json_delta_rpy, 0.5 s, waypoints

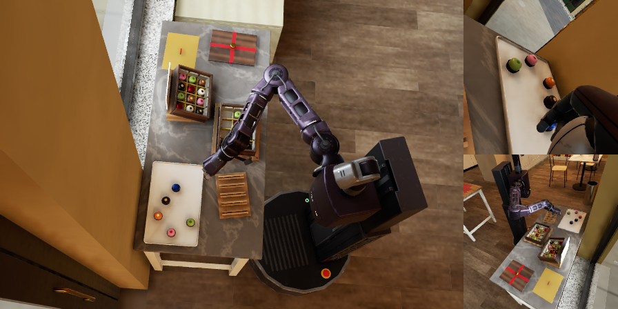R 440 -217 907, 14 -6 -99, 85 53 9, 22, tips 13 15 104, 13 64 105, 5 37 62, -8 34 55, -18 32 49. Base. Camera 610 319 2683, -14 -32 -94, -98 20 8

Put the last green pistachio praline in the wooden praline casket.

{"arm": {"position": {"x": 102.2, "y": 152.7, "z": -16.0}, "rotation": {"roll": -9.8, "pitch": -2.3, "yaw": 1.8}, "thumb": {"thumb_x": -0.1, "thumb_y": -0.3, "thumb_z": 0.0}, "index": {"index_x": 0.1, "index_y": -0.5, "index_z": 0.1}, "middle": {"middle_x": -0.1, "middle_y": 0.0, "middle_z": 0.1}, "ring": {"ring_x": 0.0, "ring_y": 0.0, "ring_z": -0.3}, "little": {"little_x": 0.2, "little_y": 1.0, "little_z": 0.9}}, "base": {"forward": -0.1, "left": -0.1, "turn_left": 0.0}}
